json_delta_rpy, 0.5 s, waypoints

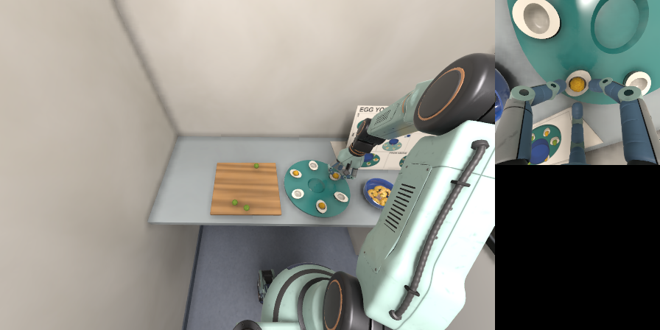R 454 -206 10, 1 0 -100, 89 46 1, 38, tips 0 -27 146, 23 13 146, -23 13 146. Base. Head 0 54. Camera 43 209 642, 58 0 -81, 0 -100 0

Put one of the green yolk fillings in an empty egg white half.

{"arm": {"position": {"x": 13.7, "y": 92.6, "z": 24.5}, "rotation": {"roll": 0.0, "pitch": 0.1, "yaw": 0.0}, "grip": 0.29, "thumb": {"thumb_x": 0.0, "thumb_y": -1.9, "thumb_z": 0.0}, "index": {"index_x": 1.9, "index_y": 1.0, "index_z": 0.0}, "middle": {"middle_x": -1.9, "middle_y": 1.0, "middle_z": 0.0}}, "head": {"pan": -0.1, "tilt": 0.0}}
